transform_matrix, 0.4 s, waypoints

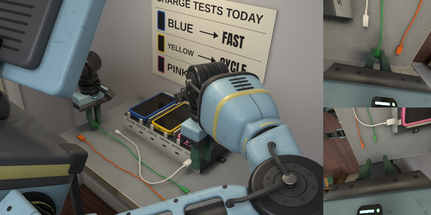R 477 -229 982, 0 0 -100, 100 2 0, 33. L 493 213 879, 0 0 -100, -100 10 0, 15. Base. Camera -10 -540 1476, 63 57 -52, 67 -74 0
right matrix: -0.016 1.000 -0.001 0.477 1.000 0.016 -0.005 -0.229 -0.005 -0.001 -1.000 0.982; gripper: 0.033
left matrix: -0.099 -0.995 0.003 0.493 -0.995 0.099 -0.001 0.213 0.000 -0.003 -1.000 0.879; gripper: 0.015
base: 0.000 0.000 0.000

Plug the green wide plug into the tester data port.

right matrix: -0.016 1.000 -0.001 0.477 1.000 0.016 -0.004 -0.229 -0.004 -0.001 -1.000 0.982
left matrix: -0.324 -0.946 -0.001 0.479 -0.946 0.324 -0.006 0.188 0.006 -0.001 -1.000 0.906; gripper: 0.000
